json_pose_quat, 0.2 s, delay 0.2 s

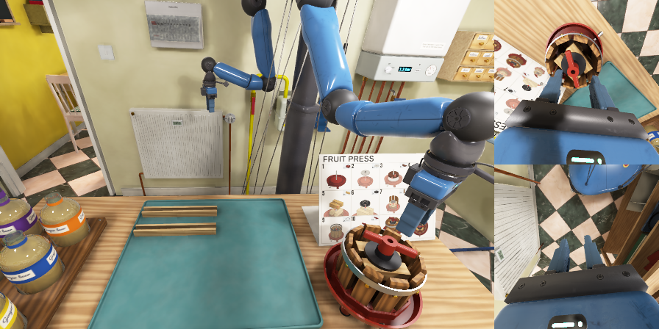R 284 -267 200, 0 0 -100, 0 100 0, 30. L 164 764 285, 0 0 -100, 99 17 0, 52. Base. Camera 625 925 617, -37 -76 -53, -91 41 5
{"right": {"position": [0.284, -0.267, 0.200], "rotation": [0.000, 0.000, -1.000, 0.000], "gripper": 0.030}, "left": {"position": [0.164, 0.764, 0.285], "rotation": [0.002, -0.646, -0.763, -0.001], "gripper": 0.052}, "base": [0.000, 0.000, 0.000]}

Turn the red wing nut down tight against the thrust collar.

{"done": true}
